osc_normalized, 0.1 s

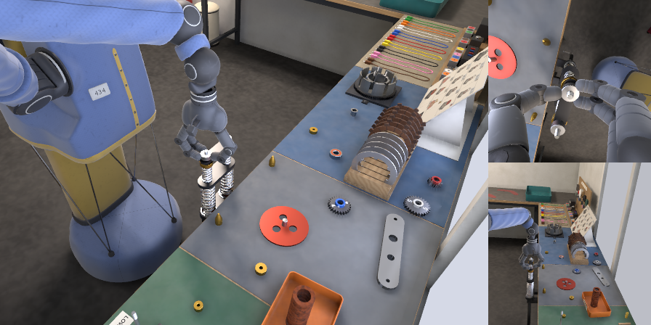R 638 -112 143, 0 0 -100, -98 -20 0, 19, tips 0 -23 158, 15 18 160, -15 18 160. Base. Camera 1088 -664 782, -38 63 -68, 84 54 3

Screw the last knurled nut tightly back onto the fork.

[0.000, 0.000, 0.000, 0.002, -0.003, -0.298, 0.94, 0.000, 0.000, 0.000, 0.000, 0.000, 0.000, 0.000, 0.000, 0.000, 0.000, 0.000, 0.000]
